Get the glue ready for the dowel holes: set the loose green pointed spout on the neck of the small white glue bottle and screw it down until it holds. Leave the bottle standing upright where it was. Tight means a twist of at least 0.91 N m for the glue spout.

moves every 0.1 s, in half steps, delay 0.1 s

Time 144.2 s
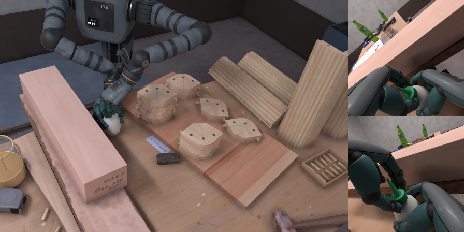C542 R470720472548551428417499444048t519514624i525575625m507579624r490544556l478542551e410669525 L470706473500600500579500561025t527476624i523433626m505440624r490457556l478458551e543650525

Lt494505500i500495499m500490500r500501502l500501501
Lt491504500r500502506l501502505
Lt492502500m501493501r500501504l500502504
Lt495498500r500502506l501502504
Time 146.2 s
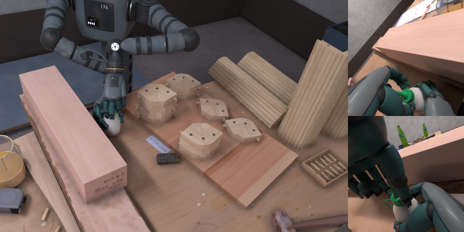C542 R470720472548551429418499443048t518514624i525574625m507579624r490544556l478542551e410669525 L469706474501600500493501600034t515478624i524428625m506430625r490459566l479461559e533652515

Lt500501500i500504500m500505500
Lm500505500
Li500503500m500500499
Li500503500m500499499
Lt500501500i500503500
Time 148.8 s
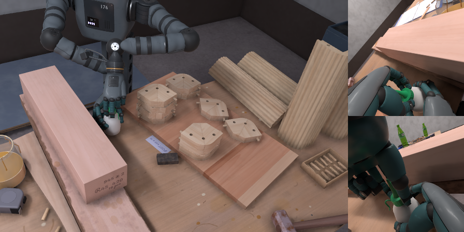C542 R470720472548551429417499444048t518514624i525574625m508579624r490544556l478542551e410669525 L469706474501600500493500600022t516473624i524438625m505435625r490458556l478459551e533653515

L503498501501576502500
L504498500500588500500t497471489
R499516505 L503498501500582500500
L500498500498554501500t490472489i497517494m501510495
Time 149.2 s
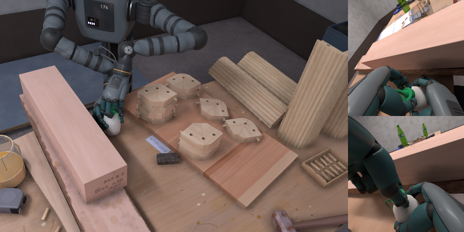C542 R470720472548551429417499444048t518514624i525574625m508579624r490544556l478542551e410669525 L469706474501600501538499592021t524473623i524436625m505438624r490458556l478459551e541654522

L500498500498522501500t486473490m501510495
Lt483474490
hold
L500498500500506500500t481474489
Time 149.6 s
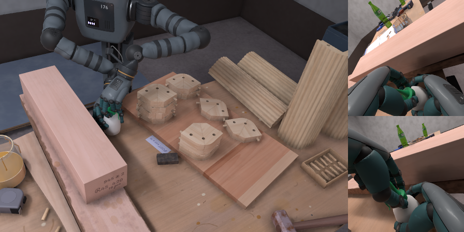C542 R470720472548551429417499444048t518514624i525574625m508579624r490544556l478542551e410669525 L470706474500600500558499581019t527471623i523436625m505438624r490458556l478459551e543654525

L498498501500528500500
L496498500498548501500t480473489m501509496
R499516505 L496496500498540501500
hold
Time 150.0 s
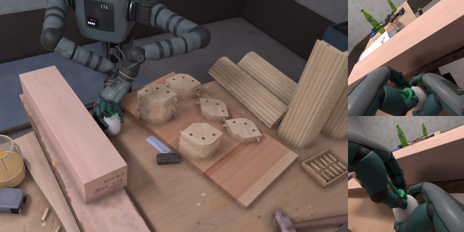C542 R470720472548551428417499444048t518514624i525574625m508579624r490544556l478542551e410669525 L469706474500600500571499570018t527471623i523436625m505439623r490458556l478459551e544654525

hold
hold
L501498497500530500500
L504496495500552500500
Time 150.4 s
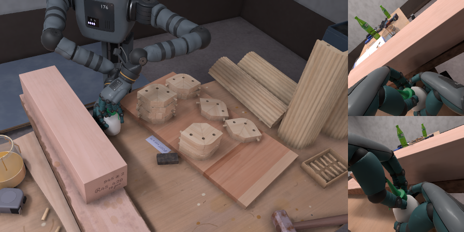C542 R470720472547551428417499445048t518514624i525574625m508579624r490544556l478542551e411670525 L469706474500600500575500566018t528470623i523436625m505439623r490458556l478459551e544655525

L504496495498540501500
Rt500533493i497485497m497485497 Lt479477490i499513495m501511495
hold
hold
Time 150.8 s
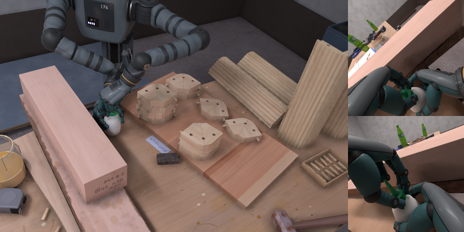C542 R471720472548551428417499444048t519513624i525574625m508579624r490544556l478542551e411670525 L469706474500600501589500546015t528468623i523438625m505437624r490458556l478459551e543655524

L501500502t489489497i499507498m501506498
L499500505t501500500i499500500m500501500
Rt494533492 L497502506t500501500i499499500m499500500
Lt499502500i500499500m499499500
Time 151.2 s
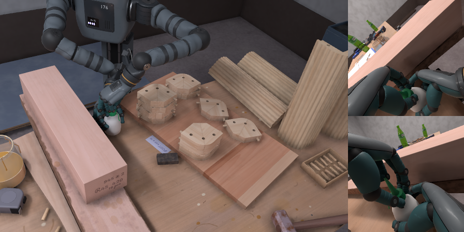C542 R471720472548551428417499444048t522514624i525575625m507579625r490544556l478542551e411670525 L469706474500600500589500546016t530468623i523437625m506436625r490458556l478459551e543655524

L498500504t497503500i500499499m500498499
L499500503500498500500t497504501i500498500m500497500
L497500502500482500500t493509501i500494500m501493500r500500503l500500502e502492503
L497498502500462500500t490510502i500492501m501493501r500501504l500501503
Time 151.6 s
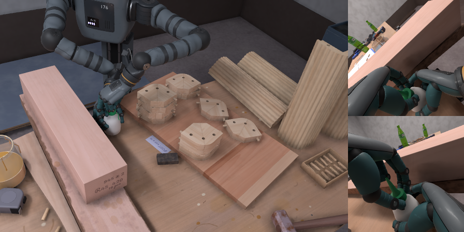C542 R471720472548551428417499444047t522514624i525574625m507579625r490544556l478542551e410670525 L469706474500600500589500546021t530471622i523434625m505434624r490458556l478459551e543655524

Rt493532492m499485496 L497498502499444498500t487508501i501494500m501496500r501503504l501502506
L497500502501434497500t491502501i501498500m501499501r500501505e496506493
Re498506501 L497500502500424500500r500501504l500500503e486524485
Re498504501 L497500502500412500500r500499503l500500502e472532472
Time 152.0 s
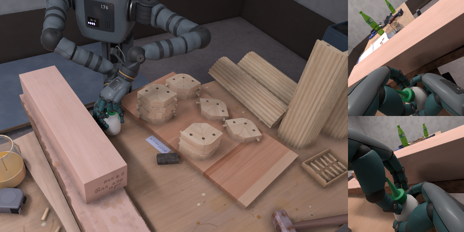C542 R471720473548550429418499443047t521514624i525574625m507579625r490544556l478542551e410670525 L469706474501600500565499576037t517480624i524427625m506428625r490460561l479461557e543654525

L496498500500410500500r500500502l500500502
L497498499500418500500r500500502
L498498501499440498500
L499498503499472498500r500500501
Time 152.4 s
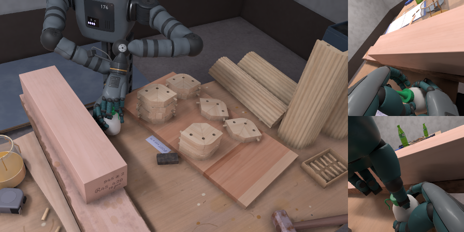C542 R470720473549550429418499443047t520514624i525574625m507579625r490544556l478542551e410669525 L469706474500600500506500600036t516479625i524428625m506428626r490460565l478461559e535659518

hold
L499500503500500500500
hold
hold
L498500501t499494500i500504500m500506500
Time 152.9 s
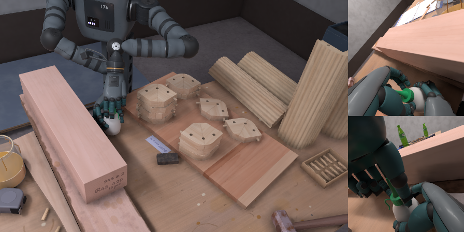C542 R470720473549551429418499443047t520514624i525574625m507579625r490544556l478542551e410669525 L469706474500600500493500600036t516479625i524428625m506428626r490460566l478461559e533659516

hold
Lt500495500i500504500m500506500
Lt500500499i500504500m500506499
Rt493532492m499485496 Li500504500m500501499
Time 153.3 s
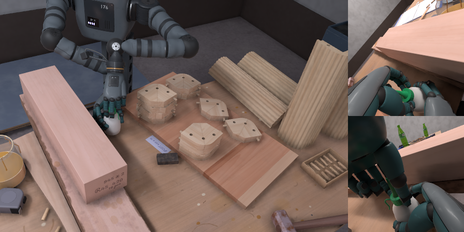C542 R470720473549551429418499443047t520514624i525574625m507579625r490544556l478542551e410669525 L469706474500600500494500600028t515476625i524432625m506433626r490460566l478461559e533659516

Li500504500
Lt500499500i500504500
Li500504500
Li500505500
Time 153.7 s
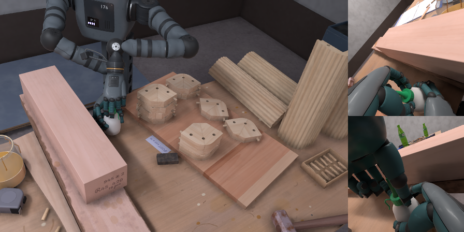C542 R470720473549551429418499443047t520514624i525574625m508579625r490544556l478542551e410669525 L469706474500600500494500600027t515477624i524437625m506433625r490460566l478461559e533659516

Lt500495499i499502499m500502499
Lt501485497i499505498m500506498r500500498l501500498
Lt502477494i498509497m499510497r500500497
Lt502476493i498511496m499511496l501500497
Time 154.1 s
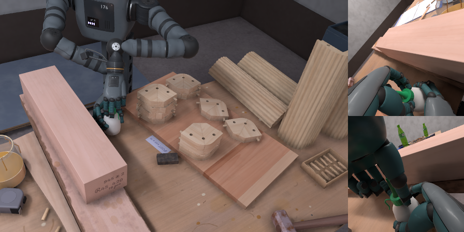C542 R470720473549551429418499443047t520514624i525574625m508579625r490544556l478542551e410669525 L469706474500600500494500600024t515475624i524438625m506434625r490460565l479461558e533659516

Lt502476493i498512496m499512496r500500497
Lt501478493r500500497l500500498
Lm500511496l500500498
Lt501477493r500500497l500500498
hold
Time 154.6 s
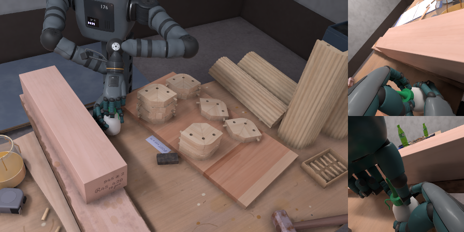C542 R470720473549551429418499443047t520514624i525574625m508579625r490544556l478542551e410669525 L469706474500600500494500600022t516474624i524439625m506435625r490460560l479460555e533659516

Lr500499497l500499498
hold
hold
Lr500499499l500499498
hold
hold
Lt500477493r499499499
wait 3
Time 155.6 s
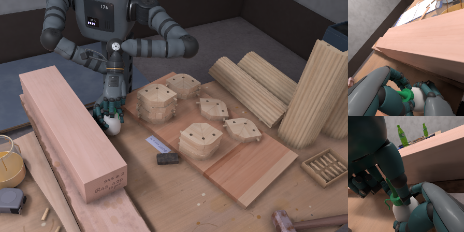C542 R470720473549551429418499443047t520514624i525574625m508579625r490544556l478542551e410669525 L469706474500600500493500600022t515474624i524439625m507435625r490457556l478459551e533659516

Lt501474491i498512496m500512495r500499500
Lt501471490i498514495m500514494
Lt501472490i498513495
Lt501471490i497514495
L499500503500518500500t501468488i497515494m499515493
L502500503500554500500
L504500502500582500500m499515494
L505500501500590500500t497469488
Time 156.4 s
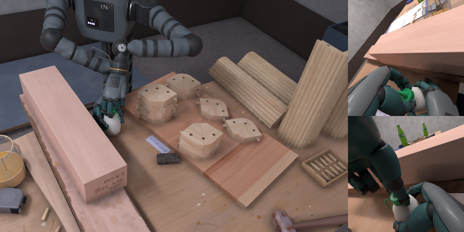C542 R471720473548551429418499443047t520514624i525574625m508579625r490544556l478542551e410669525 L469706474500600500519500598022t521474624i525438625m506436624r490457556l478459551e537659519

L504498500500576500500
L502498499498542501500t489470489i496518494m500512495
hold
L501498502500504500500t483471488i497519493
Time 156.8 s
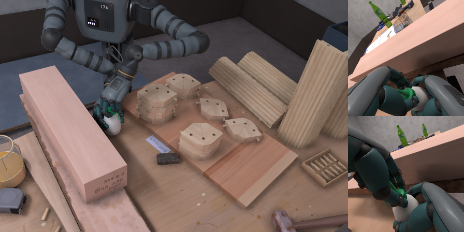C542 R471720473548551428417499444047t520514624i525574625m508579625r490544556l478542551e410670525 L470706474500600500558500581019t527472624i524437626m505439624r490457556l478459551e543659525

Rt492532492i498486497
Lt481471488
Lt487489501i498506500m499511495
Lt482491501i497507499
Lt482490500
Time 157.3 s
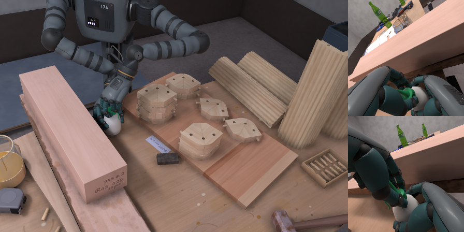C542 R471720473548551428417499444047t520514624i525574625m508579625r490544556l478542551e411670525 L470706474500600500558500581019t527472625i524436626m504439624r490457556l478459551e543659525

Li498508498
Lt483488498
hold
Lt483488498
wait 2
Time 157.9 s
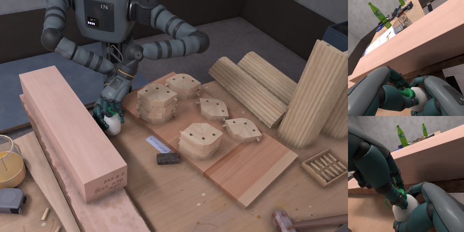C542 R471720473548551428417499444047t520514624i525574625m508579625r490544556l478542551e411670525 L469705474500600501559499581020t525473628i521436627m502439624r490457556l478459551e543659525

hold
Lt493478494
Lt491472492
Lt487473492i499508499m501511495
Lt485475492i498509498
Lt485476492i498510498
Lt485477493i499511498
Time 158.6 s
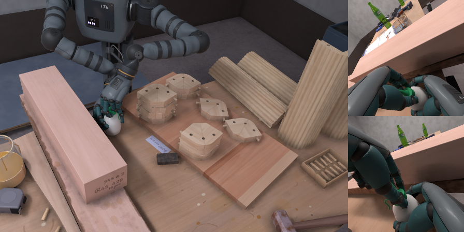C542 R471720472548551429417499444047t520514624i525574625m508579625r490544556l478542551e410670525 L469705475500600501559499581019t525470627i520434628m501438625r490457556l478459551e543659525

hold
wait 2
L502502499499526498500
L500502500499550498500e505496504
L500502500498538501500
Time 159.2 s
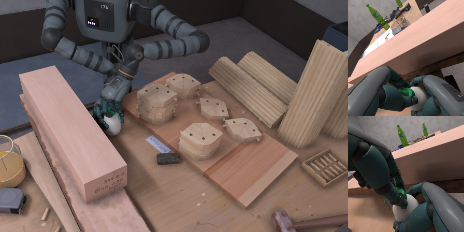C542 R471720472548551429417499444047t520514624i525574625m508579625r490544556l478542551e410669525 L469705475500600501565499576019t525470627i519434628m500438625r490457556l478459551e544659525

hold
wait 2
Lt484479494i500510498
hold
Li499510499
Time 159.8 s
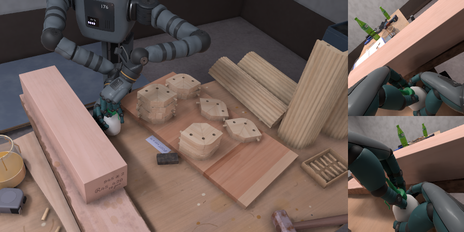C542 R471720472548551428417499444047t520514624i525574625m508579625r490544556l478542551e410669525 L470706474500600500576500565016t528468627i518433628m500439625r490457556l478459551e544659526

hold
Li500510498
Li500510498
L499502498499502498500
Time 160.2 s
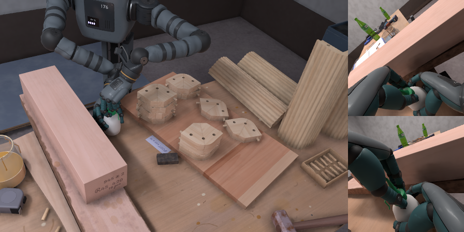C542 R470720472548551428417499444047t520514624i525574625m508579625r490544556l478542551e410669525 L469706475499600500576500565016t528468627i517433629m500439625r490457556l478459551e544659526

hold
hold
L499502503499526498500
L499502503499548498500
L498502501500536500500
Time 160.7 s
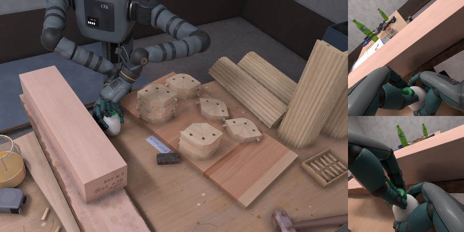C542 R470720472548551428417499444047t520514624i525574625m508579625r490544556l478542551e410669525 L469706475500600500581500559016t529467626i516432629m500439625r490457556l478459551e544659525

L497502502500516500500
hold
hold
Lt484499499i500497500m499493500
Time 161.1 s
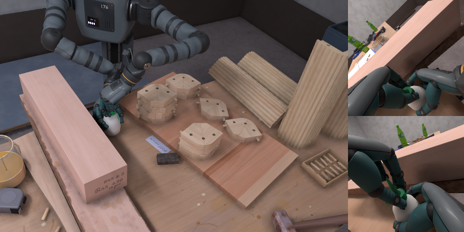C542 R470720472548551428417499444047t520514624i525574625m508579625r490544556l478542551e410669525 L470706474500600500589500546013t532464626i516432629m500440625r490457556l478459551e543659525

Lt484512500i500494500m500493499
L497500502500502500500t481508499i504494500m502493499
Lt483511499i504494500m503493499
Lt489515499i502495500m503492500
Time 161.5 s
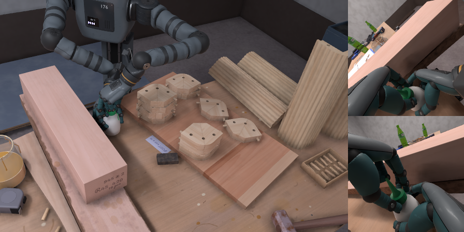C542 R470720472548551428417499444047t520514624i525574625m508579625r490544556l478542551e410669525 L469706475500600500589500545029t518473626i518426629m501433624r490457556l478459551e543659525

L498498501t496521498i499500499m500490501
Lt498515498i500498499
Lt498501499i501496499m500497501
Lt498493500i502496499m501499501
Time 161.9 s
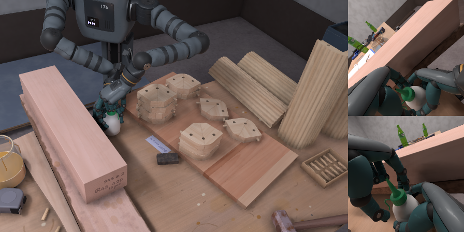C542 R470720472548551429417499444047t520514624i525574625m508579625r490544556l478542551e410669525 L469706474500600500589500545054t511492623i519423628m502422624r490457556l478459551e543659525

Lm502500501
Lt499496500i501500499
Li501501499
L499496503500498500500t500499500i501502499
L497474502500490500500t500499500
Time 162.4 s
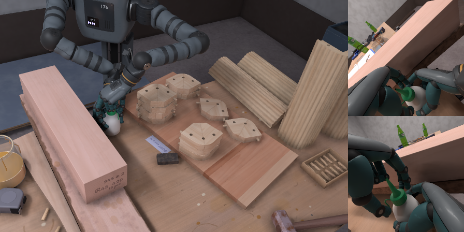C542 R470720472548550429417499444047t520514624i525574625m508579625r490544556l478542551e410669525 L469706474500600500589500545048t509484624i521421626m504422626r490457556l478459551e543659525

L497448502499484498500
Rt492532492i497486497m499484495 L497438502499480498500
L495442503500482500500
L495464503500488500500
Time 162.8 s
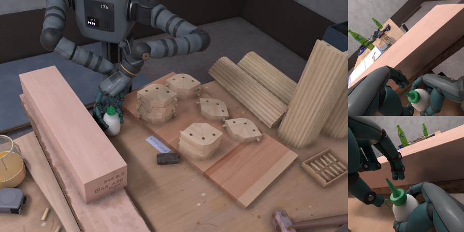C542 R470720472548550429417499443047t520514624i525574625m508579625r490544556l478542551e410669525 L469697474500600500584500554046t509483624i521422626m504422626r490457556l478459551e543656525

hold
L498498501
hold
hold
hold
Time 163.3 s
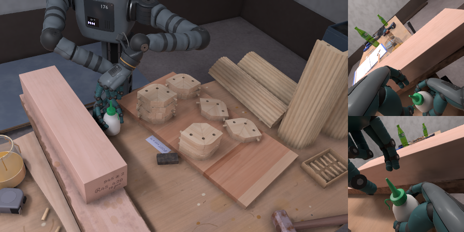C542 R470720472548551429417499443047t520514624i525574625m508579625r490544556l478542551e410669525 L469692474500600500581500559046t509483624i521422626m504422626r490457556l478459551e543655524

Lt500501500i500499500
Lt501507501i500492501m500496500r500501502l501501501
Lt504514502i500484501m500486501r500506523l503508510
Lt505522501i500476499m500480501r498484556l501501539
Lt506517499i500483498m500483500r495447562l496470555
Lt503514497m500485498r498437540l491436541
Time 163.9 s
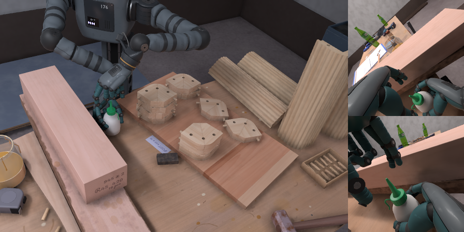C542 R470720472549551429417499443047t520514624i525574625m508579625r490544556l478542551e410669525 L469692474500600500581500559084t513502625i521400626m504406627r489457599l480467578e543655524

Li500496499r500455510l492440514
Lm500494499l497463494
Lt500502500r500490498l500487494
Ll500494497
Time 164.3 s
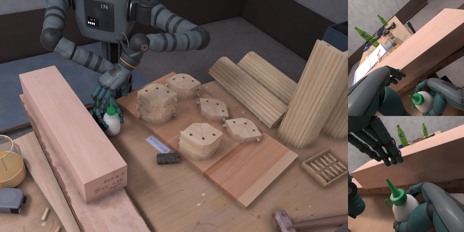C542 R470720472549551429417499443047t520514624i525574625m508579625r490544556l478542551e410669525 L469692474500600500581500559096t515511623i521395624m504394625r488399623l472400604e543655524

Lt500490501i500507501m500505500r500502499l500504502
Lt500483501i500513501m500511500r500511500l500507504
Lt500485501i500515501m500513500r500511500l500509505
Lt500488500i500512500m500513500r500511500l500510504
